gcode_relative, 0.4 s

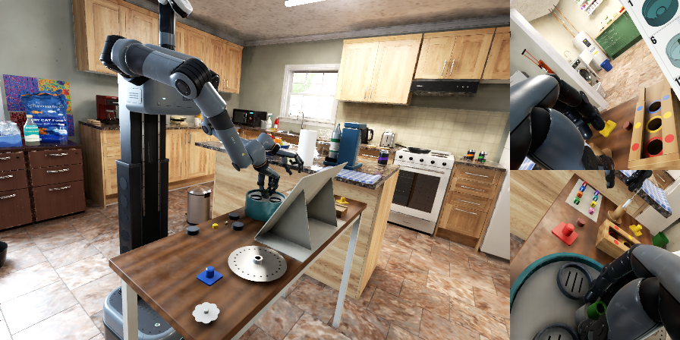R 463 198 99, 1 2 -100, 28 96 2, 16, tips 16 30 123, 25 63 124, 6 63 124, -13 42 57. L 475 457 157, 37 21 -90, -85 -32 -42, 29, tips 17 -24 124, 26 -70 125, 6 -69 124, -13 -40 66. Camera 955 -721 451, -51 83 -24, 84 54 9

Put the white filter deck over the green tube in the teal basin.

T1 G91 G1 X0.3 Y-0.2 Z-10.2 A0.0 B0.0 C0.0 S1.3
T2 G91 G1 X0.0 Y0.0 Z0.0 A0.0 B0.0 C0.0 S29.7
